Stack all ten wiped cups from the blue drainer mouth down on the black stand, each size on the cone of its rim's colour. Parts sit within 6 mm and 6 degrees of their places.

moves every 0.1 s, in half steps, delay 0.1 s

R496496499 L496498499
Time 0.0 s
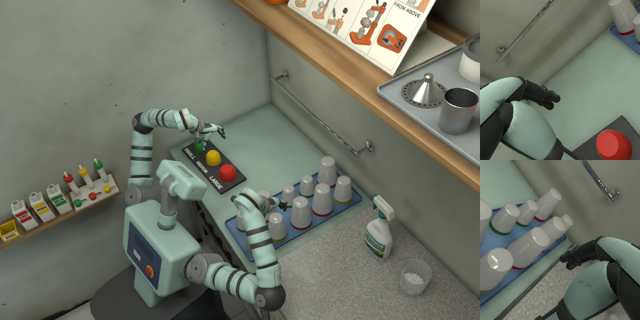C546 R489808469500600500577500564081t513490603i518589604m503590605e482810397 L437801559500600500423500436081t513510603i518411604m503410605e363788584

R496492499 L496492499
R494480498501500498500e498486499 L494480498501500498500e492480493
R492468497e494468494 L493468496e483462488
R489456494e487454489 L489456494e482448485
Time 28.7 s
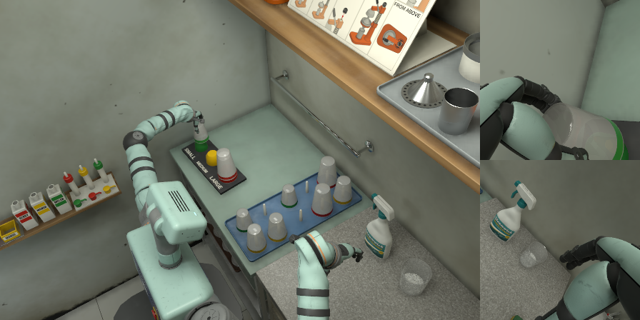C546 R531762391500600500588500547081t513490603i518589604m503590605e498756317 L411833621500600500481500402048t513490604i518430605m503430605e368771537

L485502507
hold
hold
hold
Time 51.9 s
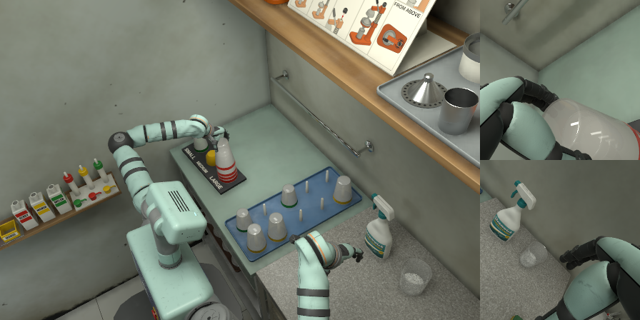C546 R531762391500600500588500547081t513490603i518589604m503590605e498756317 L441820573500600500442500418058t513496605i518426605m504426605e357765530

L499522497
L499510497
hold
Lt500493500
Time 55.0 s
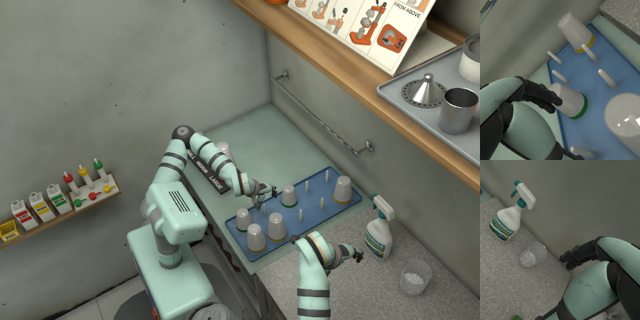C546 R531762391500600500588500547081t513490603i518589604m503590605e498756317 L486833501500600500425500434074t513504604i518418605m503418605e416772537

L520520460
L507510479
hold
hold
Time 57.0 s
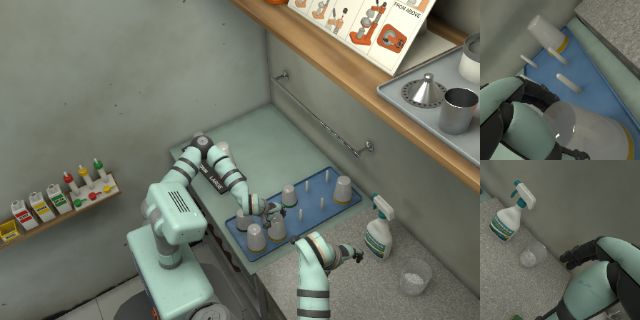C546 R531762390500600500588500547081t513490603i518589604m503590605e498756317 L492847492500600500423500436053t513493605i518428605m503427605e429781533

Lt501486499
L497496501t501487499
L496472505
L497446509500498500500
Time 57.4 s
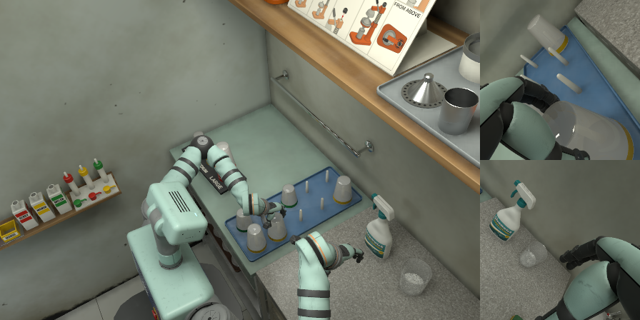C546 R532762391499600500588500547081t513490603i518589604m503590605e498756317 L491846492500600499423500436052t513493605i518428605m503428605e429781533

L494430513
L487426514500498500500
L473422523500496500500
L457420534500494500500
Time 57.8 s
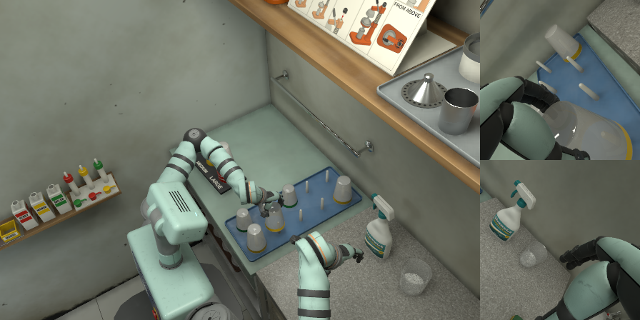C546 R531762390500600500588500547081t513490603i518589604m503590605e498756317 L490832495500600499424500435052t513493605i518429605m503428605e424773535

L441426543500494500500
L430438550502496501500
L422452554502496501500
L419460557499494502500
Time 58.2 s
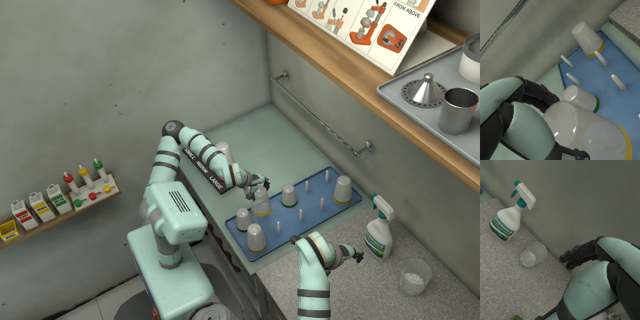C546 R531762391499600500588500547081t513490603i518589604m503590605e498756317 L477817505501600500427501432052t513493605i517429605m503428605e406764538

L417468556499494502500
L415474558
L415478558500496500500
L414482559500494500500
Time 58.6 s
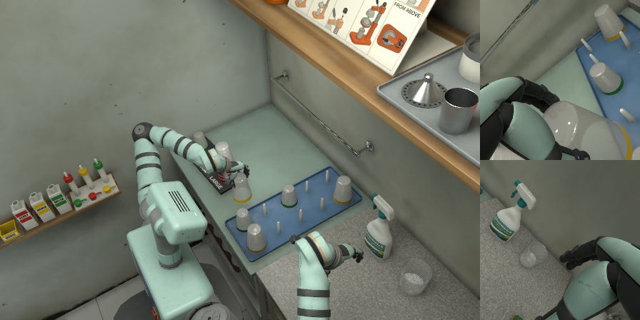C546 R531762391499600500588500547081t513490603i518589604m503590605e498756317 L459811517501600500429500430052t513493605i517429605m503428605e379762537

L414486559499494502500e382498449
L414488559501494503500e389488435
L415490562e401488426
L419492563500496500500e415496427
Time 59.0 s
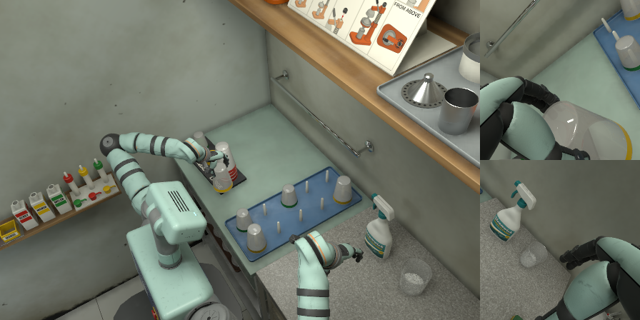C546 R531762391500600500588500547081t513490603i518589604m503590605e498756317 L440809530500600500432500427052t513493605i517429605m503428605e352762526

L422494566500494500500e433504437
L427500572502494501500e450508449
L435506579502496501500e466510463
L446512585501496503500e484510484
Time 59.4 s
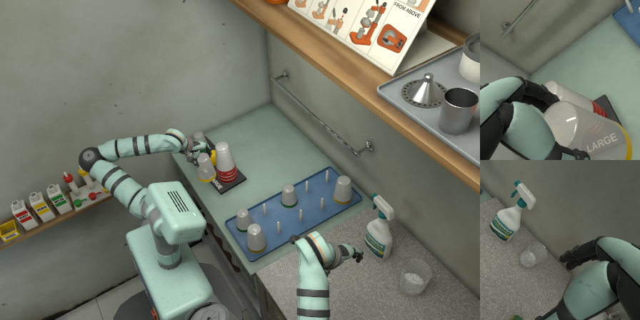C546 R531762391500600500588500547081t513490603i518589604m503590605e498756317 L423809546501600500435500424052t513493605i517429605m503428605e336762511

L464518591501494503500e503506510
L482522595500494500500e520504528
L497526596502496501500e533504541
L509530596502496501500
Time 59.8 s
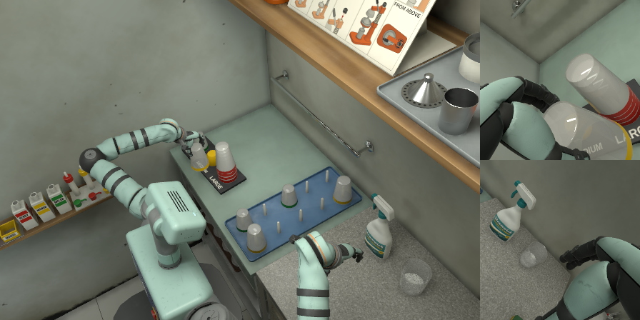C546 R531762391500600500588500547081t513490603i518589604m503590605e498756317 L416813566501600499437500422052t513493605i517429605m503428605e336764511

L519534593502494501500
L522536590502494501500
L527536583502496501500
L529536575502496501500
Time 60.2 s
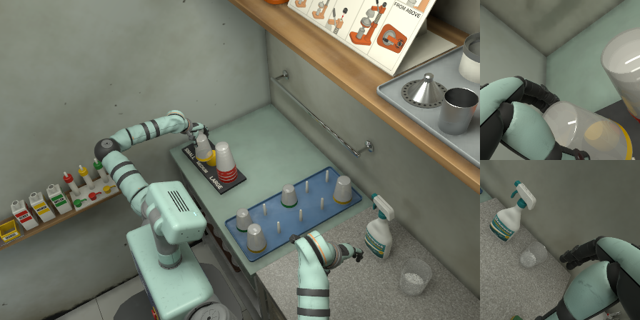C546 R531762391500600500588500547081t513490603i518589604m503590605e498756317 L420822587500600499440499420052t513493605i517429605m503428605e346764523

L524532559
L519526538503498499500
L511512517
L506502502
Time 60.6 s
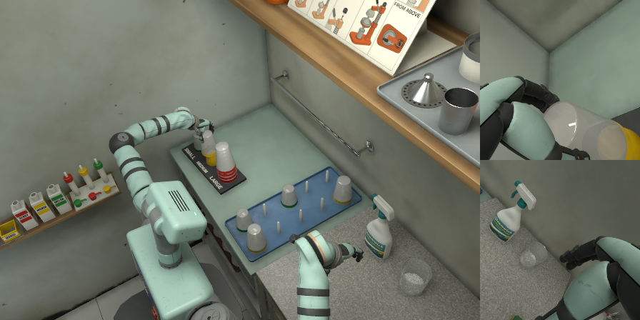C546 R531762391500600500588500547081t513490603i518589604m503590605e498756317 L424829599500600499442500419052t513493605i517429605m503428605e357766531

hold
hold
hold
L501496498
